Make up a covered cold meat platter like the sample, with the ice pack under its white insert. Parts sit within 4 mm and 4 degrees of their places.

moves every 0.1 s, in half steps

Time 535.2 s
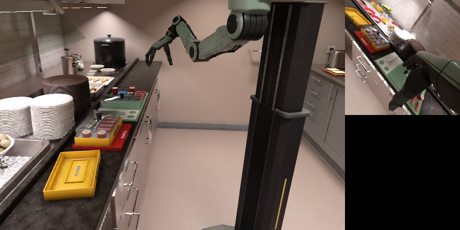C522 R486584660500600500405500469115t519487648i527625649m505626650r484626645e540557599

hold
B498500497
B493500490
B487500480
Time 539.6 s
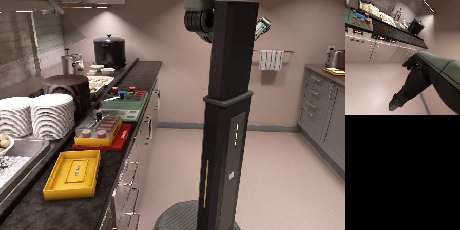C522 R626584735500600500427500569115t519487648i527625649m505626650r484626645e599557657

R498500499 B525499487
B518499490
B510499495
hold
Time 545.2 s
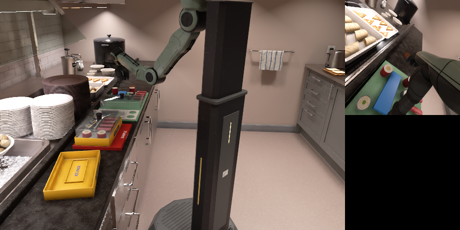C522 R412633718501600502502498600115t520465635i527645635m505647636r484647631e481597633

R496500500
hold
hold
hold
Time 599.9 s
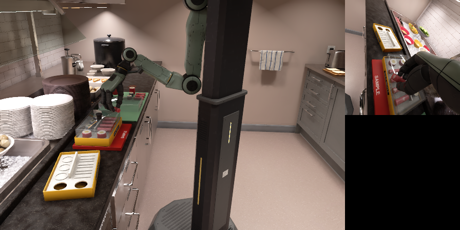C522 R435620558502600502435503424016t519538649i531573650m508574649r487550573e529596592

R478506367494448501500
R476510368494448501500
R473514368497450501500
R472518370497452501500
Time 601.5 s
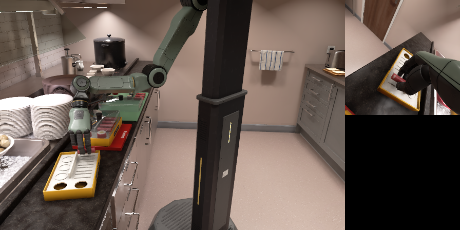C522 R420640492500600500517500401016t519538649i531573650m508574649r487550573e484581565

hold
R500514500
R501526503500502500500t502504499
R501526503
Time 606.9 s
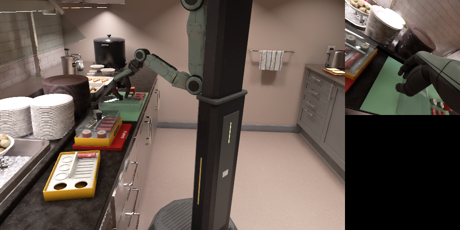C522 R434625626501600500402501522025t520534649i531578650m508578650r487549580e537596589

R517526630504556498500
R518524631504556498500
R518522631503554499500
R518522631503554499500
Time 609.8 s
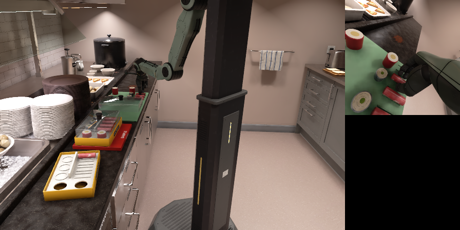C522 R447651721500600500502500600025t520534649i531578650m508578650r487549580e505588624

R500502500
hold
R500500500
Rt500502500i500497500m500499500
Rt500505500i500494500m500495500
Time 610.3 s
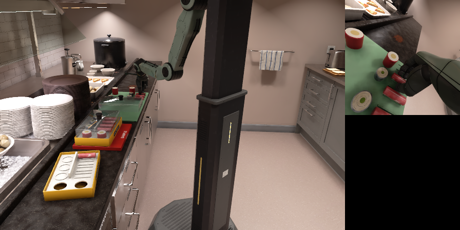C522 R447651721500600500502500600024t520534649i531578650m508578650r487549580e505588624

Ri500494500
Rt499505500i500493500m500495500
Rt500501499i499497499m500499499
Rt500504499i499497499m500498499r500500497
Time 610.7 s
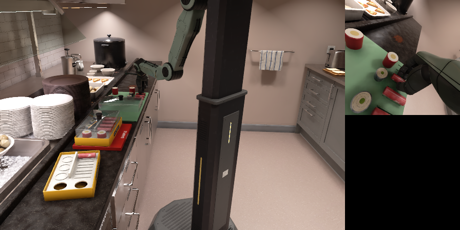C522 R447651722500600500502500600018t520537649i531573651m508575650r487549580e505588624

Rr500500496
Rt500506499i499496499m500498500
Rr500500497
Rr500500497
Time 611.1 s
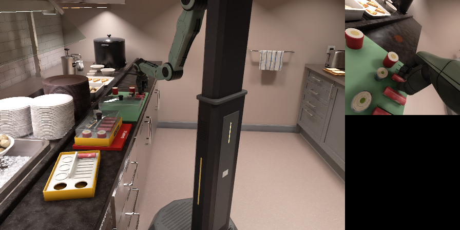C522 R447651721500600500502500600016t519538649i531573651m508574650r487549576e505588624

Ri500495499m500498499r500501497
R500498500
R500482500
R500462496
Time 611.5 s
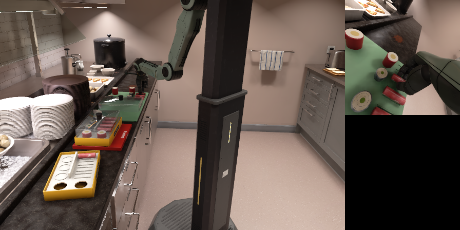C522 R447650721500600500502500600016t519538649i531572651m508574650r487550573e505588624

R499450478500492500500
R498450457498482499500
R498456423498470499500
R494466395498458499500
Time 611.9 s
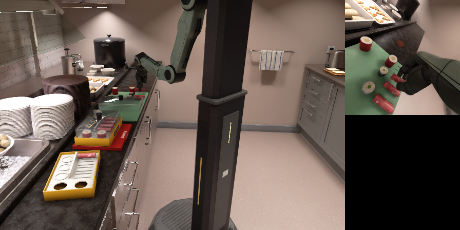C522 R447639712500600500489500599016t519538649i531572651m508574650r487550573e510591616

R493474378498452499500t502505499i499497499r500500499
R491476373498450499500
R488480371498448499500
R483482370496448500500
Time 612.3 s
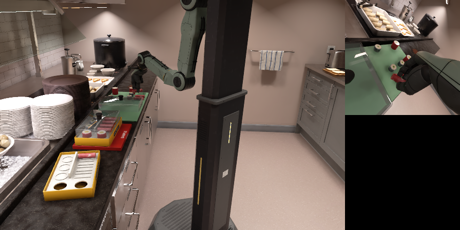C522 R445634684501600500453500588016t520538649i531572651m508574650r487550572e522596600

R481482371496448500500
R481482371497448498500
R480482373497450498500
R479482370494448499500
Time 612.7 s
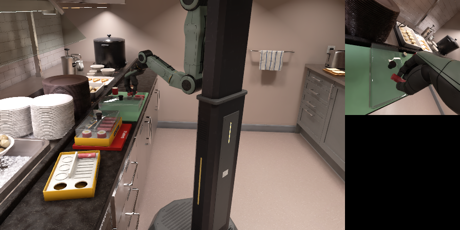C522 R441629656503600500423502564016t520538649i531572651m508574649r487550572e532596591

R479484370494448499500
R482486369497448498500
R483484370496446500500
R485486368494444499500
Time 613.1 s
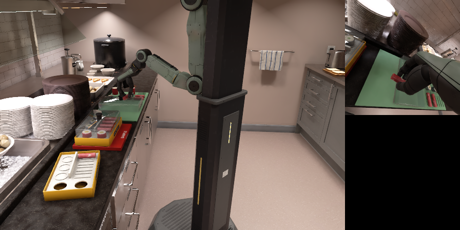C522 R438626627505600500404504529016t520538649i531572651m508574649r487550572e539596588

R487486368496446500500
R489488369496446500500
R492488368496446500500
R493488369497446501500
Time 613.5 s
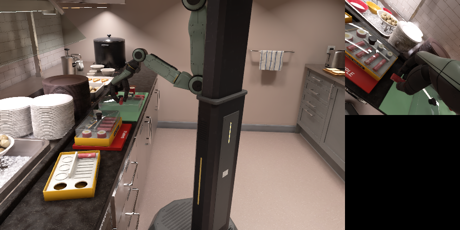C522 R435623598505600502401505488016t520538649i531572651m508574649r487550572e540596590

R494488368496448502500
R496490366494448501500
R494494368494446501500
R493496366496446502500
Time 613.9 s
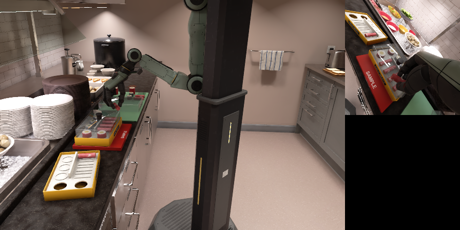C522 R435621569503600503414504450016t520538649i531572651m508574649r487550572e535596592

R490498367496448502500
R487504368494448501500
R483508367494448501500
R480512368494448501500
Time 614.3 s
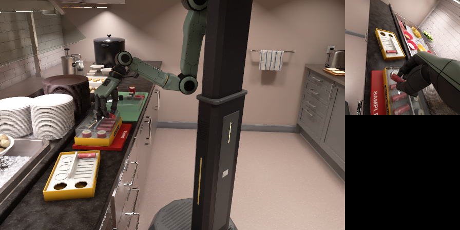C522 R432621540501600502440503420016t520538649i531572651m508574649r487550572e521596589

R480514368496448500500
R477516369497448501500
R477516373496448502500t502506499
R478518376494450501500
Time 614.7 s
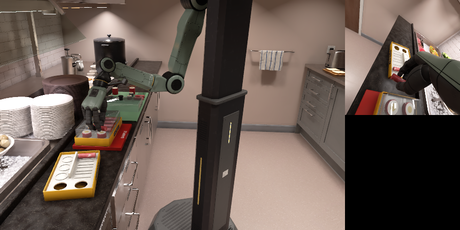C522 R427625512500600502476502403016t520538649i531572651m508574649r487550572e503592578

R479520386496456500500
R482522400497460501500
R484526411497464501500
R487536426497472501500
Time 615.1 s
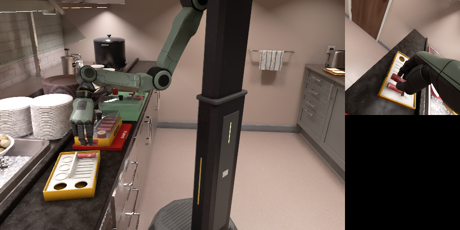C522 R423630489500600501507501400016t520538649i531573651m508574649r487550572e488583565

R490542444497480501500
R494542471497488501500
R499534490
R500520500
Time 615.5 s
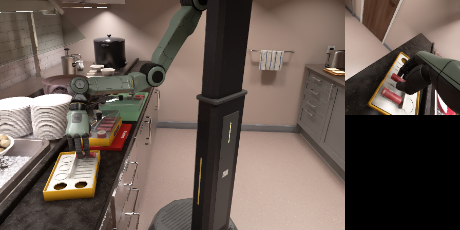C522 R422639481500600501517500402016t520538649i531573651m508574649r487550572e482578559

hold
hold
hold
hold
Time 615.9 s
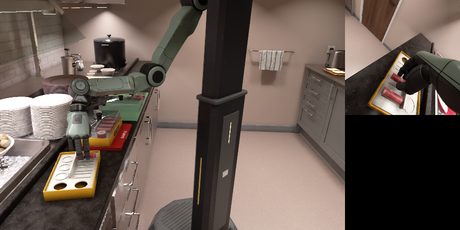C522 R422640481500600500517500401016t520538649i531573651m508574649r487550572e482578559

R501508498500502500500
R503514499
R502518501
R500518500
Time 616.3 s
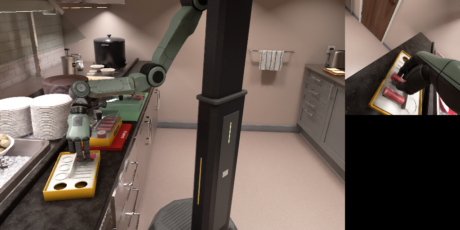C522 R422643481500600500516500401016t520538649i531573651m508574649r487550572e483578559

R500516500
R500512500
R500506500
hold
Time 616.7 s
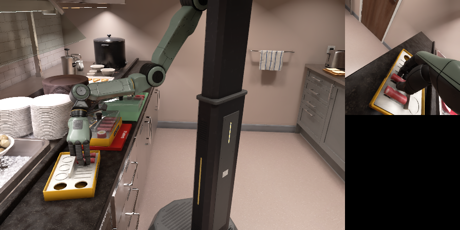C522 R422646481500600500516500401016t520538649i531573651m508574649r487550572e482578559

hold
R500500500t501504499i500497499m500499500
Rt500501500i500499500
Rt500499500i500501500m500501500
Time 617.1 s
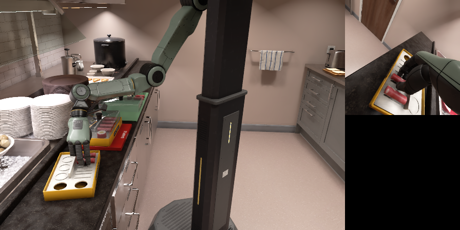C522 R422646481500600500516500401017t520537649i531573651m508574650r487550572e482578559

hold
Rt500499500i500501500m500501500
Rt500499500i500501500m500502500
Rt500497500i500503500m500504500
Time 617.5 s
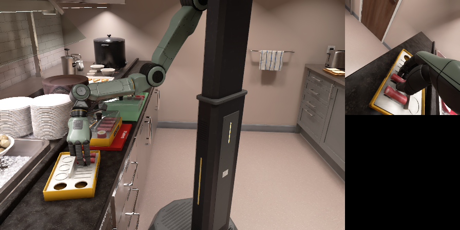C522 R422646481500600500516500401020t520536649i531575651m508576650r487550572e482578559

Rt500496500i500504500
Rt500497500i500504500m500502500r500499502
Rt500499499m500499500r500499505
Rt500501499i499501499m500499500r500499506
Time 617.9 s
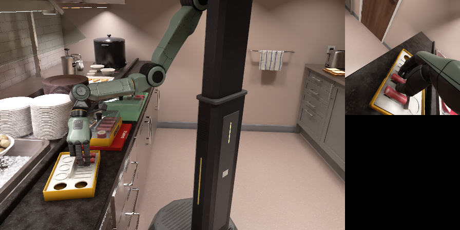C522 R422646481500600500516500401026t520533649i531579651m508578650r487549575e482578559

Ri499500499r500500505
Rt500501500i500499499r500500503
hold
hold
R500480500
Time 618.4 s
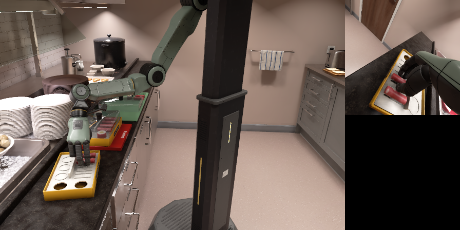C522 R422646481500600500516500401024t520534649i531578650m508578650r487549579e482578559

R501460503500502500500
R502448515500508500500
R508448533503514499500
R511456554503524499500
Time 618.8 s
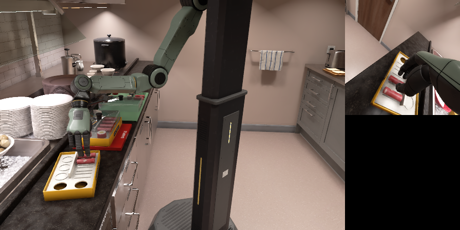C522 R423635485500600500510501401024t520534649i531578650m508578650r487549579e486581562

R514466569501530498500
R514472581501534498500
R516474592503540499500
R518478605504546498500
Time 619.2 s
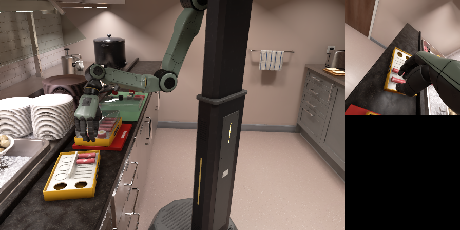C522 R426628502500600501484501401024t520534649i531578650m508578650r487549579e499590574

R520478616504548498500
R523478622504552498500
R521480626504554498500
R520484627504552498500
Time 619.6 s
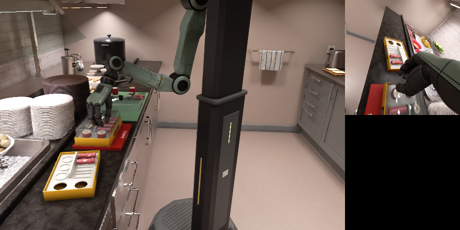C522 R431623529502600501447502415024t520534649i531578650m508578650r487549579e516595586

R519488629504552498500
R518490628506554499500
R515494629507554497500
R512500629505554496500
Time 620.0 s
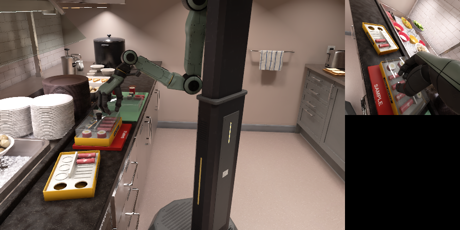C522 R435621557504600502418505443024t520534649i531578650m508578650r487549579e531596592

R508504632505554496500
R507508631507554497500
R504512631507556497500
R502514630505556496500
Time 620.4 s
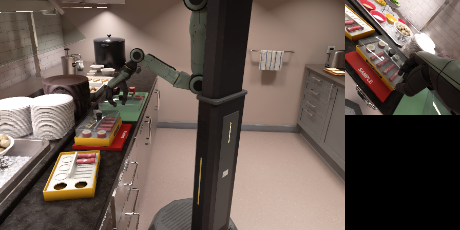C522 R436622586508600501402508481024t520534649i531578650m508578650r487549579e540596591

R504516631505554496500
R504518631504556498500
R506518632504556498500
R508518632506556499500
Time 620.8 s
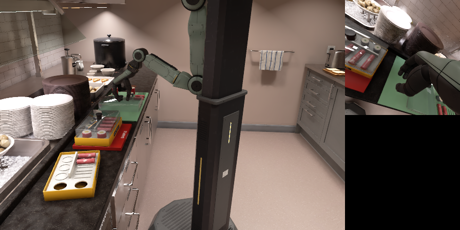C522 R438625614510599497403510523024t520534649i531578650m508578650r487549579e539596589

R508516632506556501500
R511516631506554501500
R513516632506554501500
R514518630506554501500
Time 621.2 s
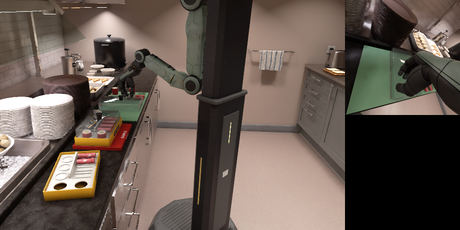C522 R440629643507600495421509560024t520534649i531578650m508578650r487549579e533596590

R514518630506554501500
R514520630506554501500
R515522629506554501500
R515524629506552501500
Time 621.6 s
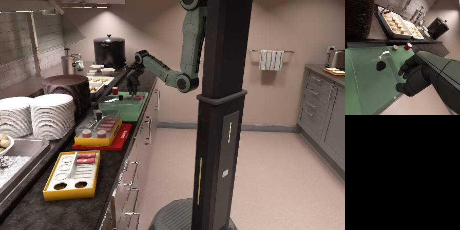C522 R443633671504600495451506587024t520534649i531578650m508578650r487549579e524596597

R513526628508550502500
R514528626508550502500
R513528613506546501500
R511524596506538501500
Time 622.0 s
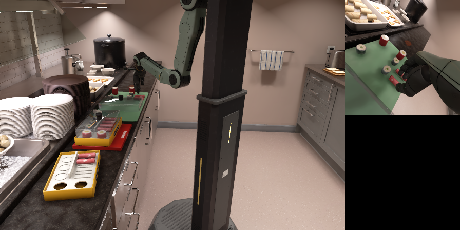C522 R446639698501600497486503599024t520534649i531578650m508578650r487549579e514593609

R510520572506528501500
R506514548504520500500
R503508525503512499500
hold
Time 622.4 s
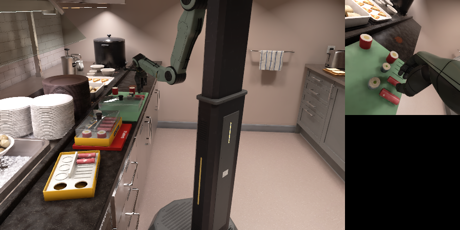C522 R447642709500600499502501600024t520534649i531578650m508578650r487549579e509591616

hold
hold
hold
R500514500
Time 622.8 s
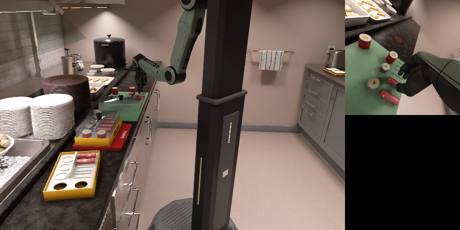C522 R447642710500600499502501600024t520534649i531578650m508578650r487549579e509591616

R500526500
R498532499503500499500
R498532499
R498528499
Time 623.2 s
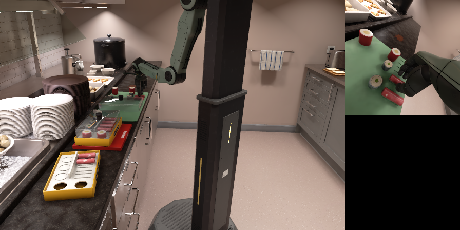C522 R447649710500600501503499600024t520534649i531578650m508578650r487549579e509591615

R498520499
hold
hold
hold
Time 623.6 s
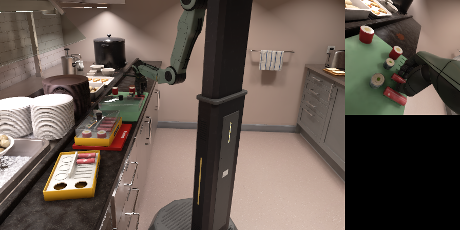C522 R447651709500600501502499600024t520534649i531578650m508578650r487549579e509591615

Rt500503500i500498500m500497500
Rt500504500i500496500m500495500
Rt500504500
Rt500504500i500496500m500495500
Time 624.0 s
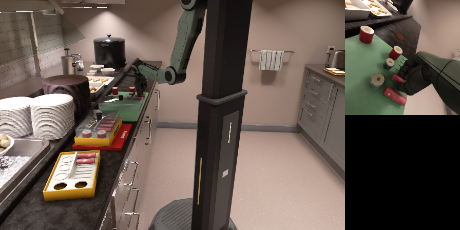C522 R447651709500600501502499600018t520537649i531575650m508574650r487549579e509591615

Rt500499500i500496500m500501500
Rt500501500i499500500m500499500
Rt500505499i499499500m500498499r500500499
Rm500497499r500500497
Rt500506499m500496499r500500496
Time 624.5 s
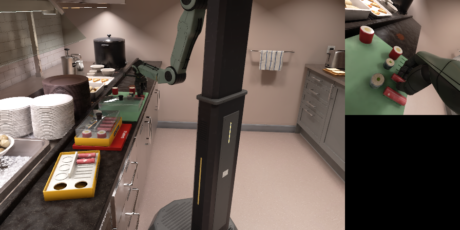C522 R447651709500600501502499600017t520538649i530574650m509574650r487549578e509591615

Ri500497499
Rr500500497
Rr500501497
R500502500
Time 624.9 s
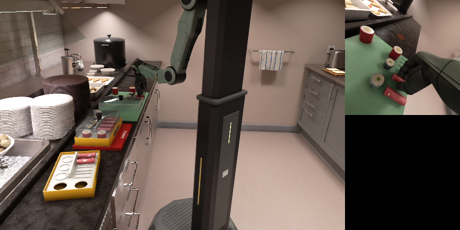C522 R447651709500600501502499600016t520538649i531573650m509573650r487549574e509591615

R500492500
R500472500
R499456490500494500500
R497448467500486500500
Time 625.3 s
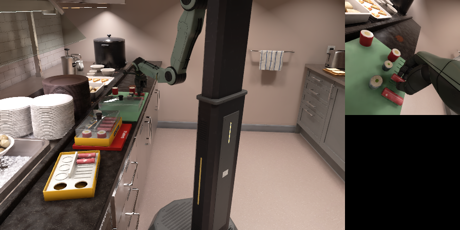C522 R447646709500600501501499600016t520538649i531573650m509573650r487550573e510592614

R492450436498476499500
R488456406498464499500
R486464386498454499500
R483470375498450499500
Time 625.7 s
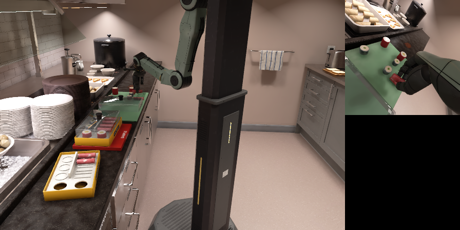C522 R444636689501600501475500597016t520538649i531573650m509573650r487550573e518595603

R481474374496448500500
R481476374496448500500
R482478372497448498500
R482478372495446497500
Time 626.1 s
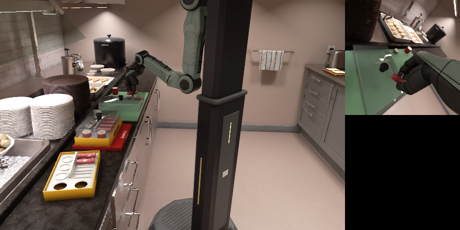C522 R441630661502600501440501580016t520538649i531573650m509573650r487550573e530596593

R482478372494446499500
R482480372494446499500
R483482370495446497500
R485484371495446497500
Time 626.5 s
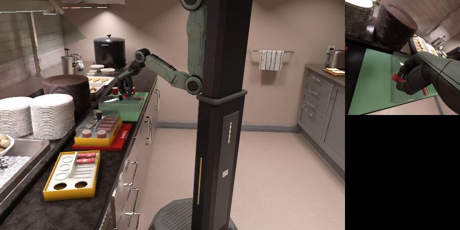C522 R438626636504600500416503554016t520538649i531573650m509573650r487550573e537596589

R486486370494446499500
R487486368496444500500
R490488367496444500500
R493490369496446500500
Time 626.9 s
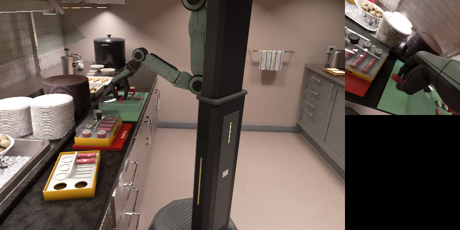C522 R435622604506600501401506509016t520538649i531573650m509573650r487550573e540596590

R493492369496446502500
R494494368496446502500
R496496369496446502500
R496498369496446502500
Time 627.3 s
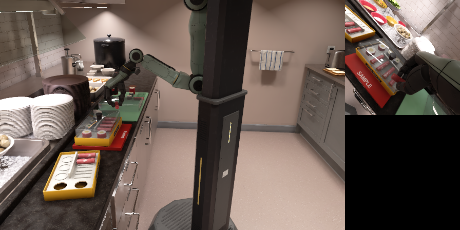C522 R434621575504600502405504469016t520538649i531573650m509573650r487550573e538596592

R496500366494446501500
R494502368494448501500
R492504368493448503500
R487508368494448501500
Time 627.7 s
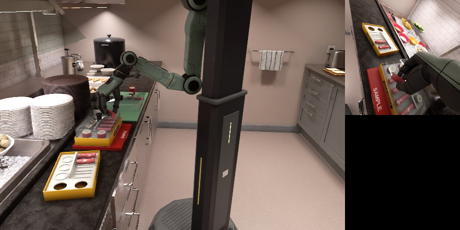C522 R433621546501600502425502434016t520538649i531573650m509573650r487550573e528596591

R485510368496448500500
R483512367496448500500
R482514369496450502500
R482514369496450502500
